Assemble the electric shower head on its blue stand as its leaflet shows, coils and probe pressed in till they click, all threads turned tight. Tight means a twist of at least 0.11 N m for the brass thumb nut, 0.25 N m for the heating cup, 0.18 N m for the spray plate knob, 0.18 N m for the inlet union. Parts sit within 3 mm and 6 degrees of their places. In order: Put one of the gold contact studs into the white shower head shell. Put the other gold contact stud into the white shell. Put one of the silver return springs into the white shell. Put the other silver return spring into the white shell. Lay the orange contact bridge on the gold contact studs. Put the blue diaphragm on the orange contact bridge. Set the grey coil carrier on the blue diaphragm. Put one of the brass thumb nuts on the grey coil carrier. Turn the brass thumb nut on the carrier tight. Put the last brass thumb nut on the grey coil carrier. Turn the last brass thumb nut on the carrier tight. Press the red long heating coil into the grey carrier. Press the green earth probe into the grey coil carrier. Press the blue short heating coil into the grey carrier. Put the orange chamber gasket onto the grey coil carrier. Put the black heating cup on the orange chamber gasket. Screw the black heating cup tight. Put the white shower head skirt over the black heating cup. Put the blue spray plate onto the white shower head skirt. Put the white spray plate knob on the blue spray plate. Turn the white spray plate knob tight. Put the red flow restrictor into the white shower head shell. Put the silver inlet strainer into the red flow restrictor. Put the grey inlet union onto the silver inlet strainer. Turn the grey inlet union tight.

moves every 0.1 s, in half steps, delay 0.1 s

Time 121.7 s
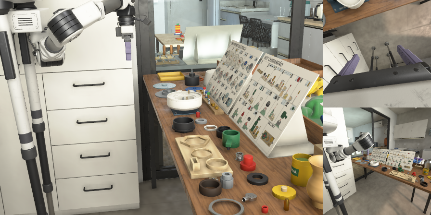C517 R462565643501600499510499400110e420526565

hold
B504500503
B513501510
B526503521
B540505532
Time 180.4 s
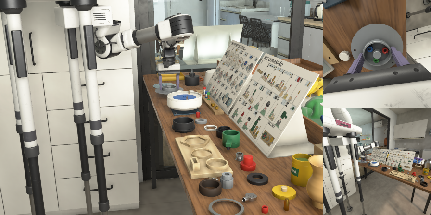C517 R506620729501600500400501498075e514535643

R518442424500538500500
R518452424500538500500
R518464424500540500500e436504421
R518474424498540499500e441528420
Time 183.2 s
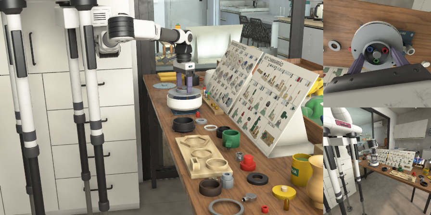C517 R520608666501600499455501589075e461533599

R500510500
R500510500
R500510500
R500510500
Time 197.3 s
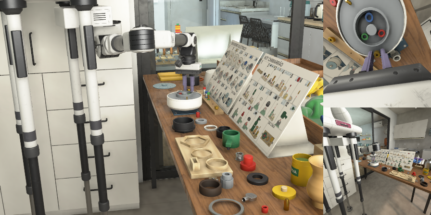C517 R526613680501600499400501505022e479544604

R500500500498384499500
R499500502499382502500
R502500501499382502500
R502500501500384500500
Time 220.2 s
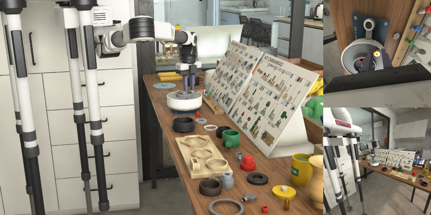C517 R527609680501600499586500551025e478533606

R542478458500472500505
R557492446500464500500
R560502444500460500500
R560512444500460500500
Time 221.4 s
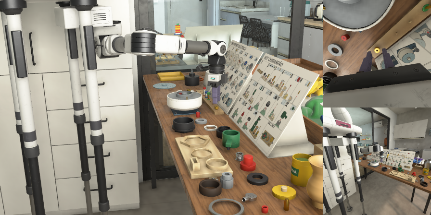C517 R555620654501600499539501592030e480547604

hold
hold
R502500501
hold
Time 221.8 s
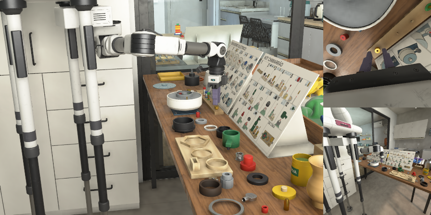C517 R555620654502600499539500592030e480548604

hold
hold
R500514500
R501528503
R501530503
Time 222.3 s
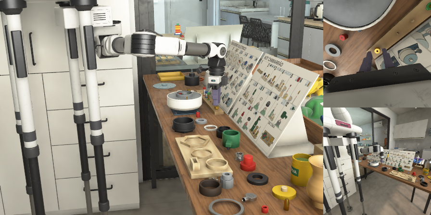C517 R555622654502600499539500592030e480549604

R500522500499500502500
R500512500
hold
hold
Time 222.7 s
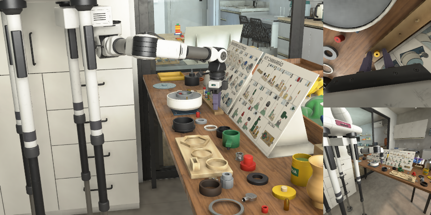C517 R555626654501600499539501592030e481550604

R500500500500500500479
hold
hold
hold
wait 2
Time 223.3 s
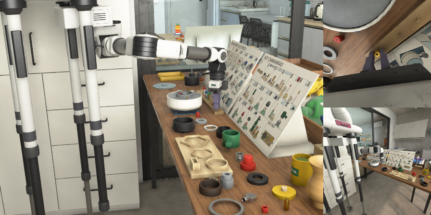C517 R555626654501600499539501592017e481550604

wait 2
R498482499
R496466499500496500500
R490460499500484500500
R482468498500472500500
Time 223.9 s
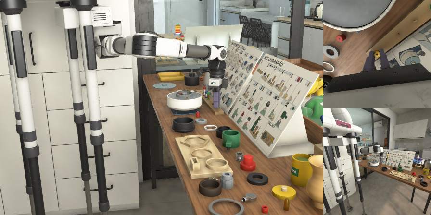C517 R555621654501600499537501593017e480548604

R478472497500464500500
R475474498500462500500
R475476498500462500500
R475478498500462500500
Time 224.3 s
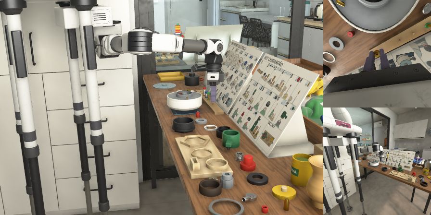C517 R550616654501600499513501599017e475545602

R475478498499462502500
R473478497499460502500
R475478498500460500500
R475482498500462500500
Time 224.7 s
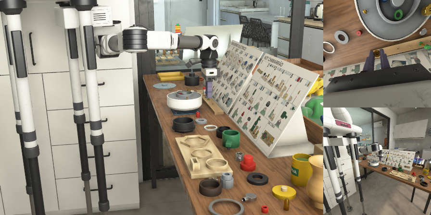C517 R545611653501600499485502599017e471543600

R475486498500462500500
R475490498500462500500
R475492498500462500500
R475494498499462502500
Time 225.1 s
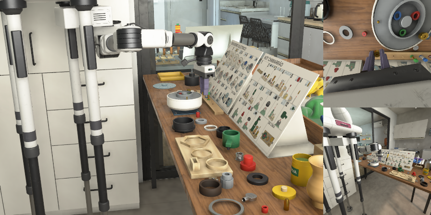C517 R539608652501600499456502590017e466542599

R475496498499462502500e482510492
R475496498500462500500
R473496497500462500500
R475494498500462500500
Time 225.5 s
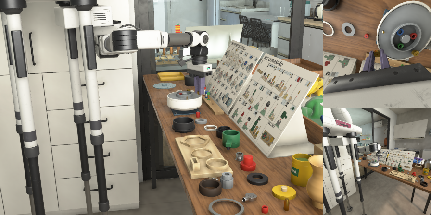C517 R535608652501600498436502577017e462543597

R475494498500462500500
R475494498500462500500
R475494498500462500500
R475494498499462502500
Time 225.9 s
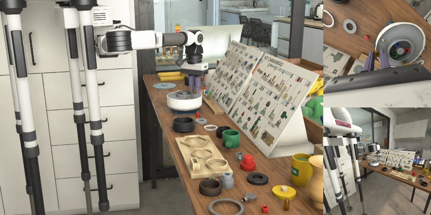C517 R530606651502600498418502557017e457544595

R475496498499462502500
R475496498500462500500
R477500498502466501500
R482504498500474500500
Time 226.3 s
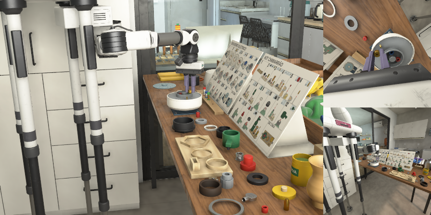C517 R525606651502600499405502532017e453545594

R489510500500484500500
R496514501500492500500
R498510499
hold
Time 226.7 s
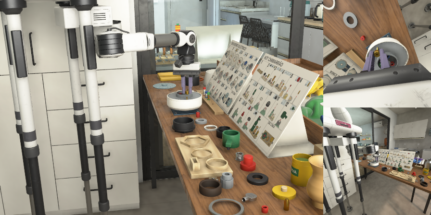C517 R523608651501600499403501522017e452546594

hold
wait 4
R500502500
R497506501500498500500
R497510501
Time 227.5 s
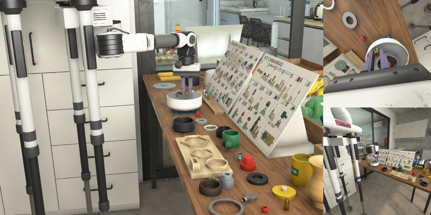C517 R522608651501600499403501522017e451546594

R498510499
R500510500
R500510500
R500510500
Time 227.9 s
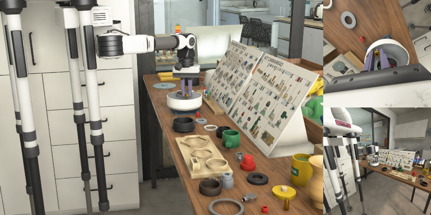C517 R522610651501600499402501522017e451547594

R500510500
R500510500
R500510500
hold
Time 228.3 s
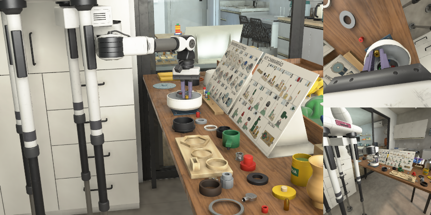C517 R522612651501600499402501522017e452548594

R500504500
hold
hold
R500504500500522500500
R500504500500546500500
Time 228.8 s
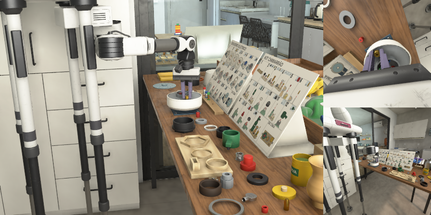C517 R522612651501600499404502526017e452548594

R500502500500576500500
R500502500500596500500
R498502499502608501500
R498502499502608501500e501494503
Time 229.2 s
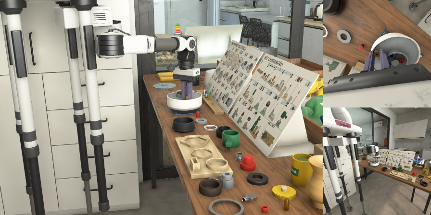C517 R522612651501600499436502577017e452546594

R497502501500610500500
R499500502500606500500
R499500502500582500500
R499500502500554500500
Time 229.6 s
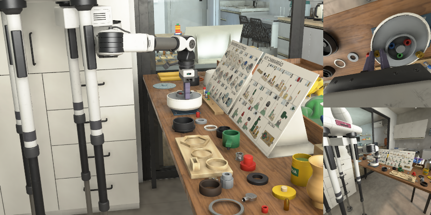C517 R522612651501600498501502600016e452544594

R499500502500540500500
R499500502502536501500
R499500502502536501500
R499500502500540500500
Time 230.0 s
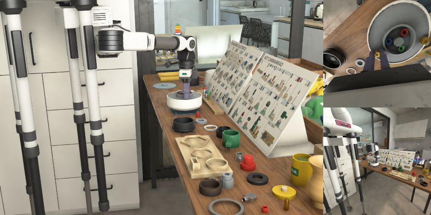C517 R522612651501600499527501596016e452542595

R499500502500564500500e500498500
R499500502500590500500
R499500502502606501500
R499500502503608499500
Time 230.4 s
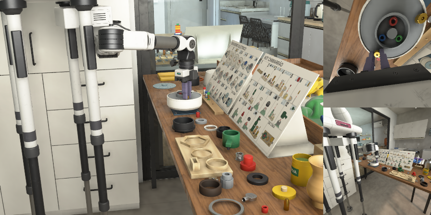C517 R522612651501600498575500567016e452541595

R499500502501608498500
R499500502500604500500
R499500502502582501500
R499500502502554501500
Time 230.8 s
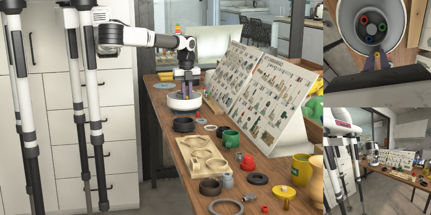C517 R522612651501600498600499503016e452537596

R500500500502538501500e500500500
R500500500500536500500
R500500500500536500500
R499500502500538500500
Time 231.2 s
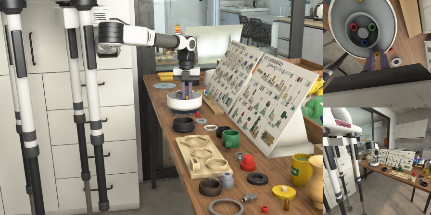C517 R522612651501600498597499477016e452536596

R499500502500544500500
R499500502500546500510
R500500500500530500506
R500500500500512500500
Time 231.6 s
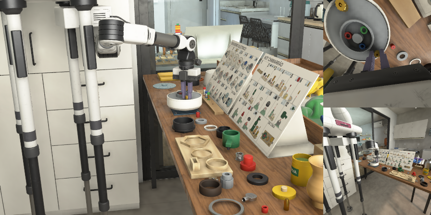C517 R522612651501600498587499451024e453534597

R500500500
hold
hold
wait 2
R500500500500476500500
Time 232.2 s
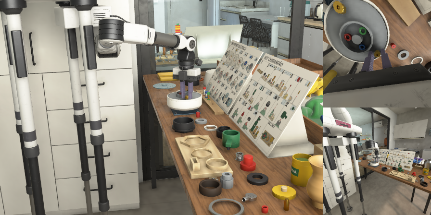C517 R522613651501600498587498450022e453534597

R500500500500450500500
R500500500500418500500e494522492
R500500500500398500500
R499500497500386500500
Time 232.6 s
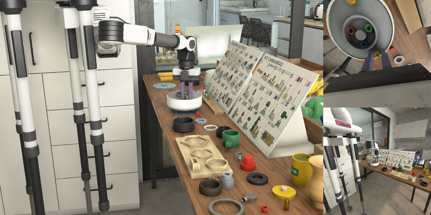C517 R522612651501600499599499489022e452538596

R499500497500384500500
R500500500500382500500
R500500500498382499500
R500500500498384499500e499522496
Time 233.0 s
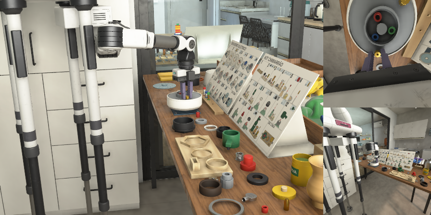C517 R522612651501600499576500565022e452541595

R500500500498384499500
R500502500499384502500
R500502500499382502500
R500500500500382500500
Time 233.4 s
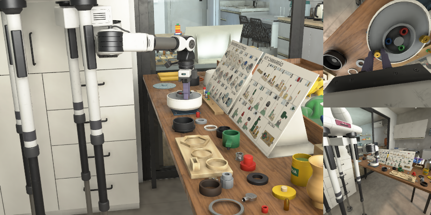C517 R522613650501600499505501600022e452544594

R500500500500384500500
R500500500500384500500
R502500501500384500500e501516498
R500500500498384499500
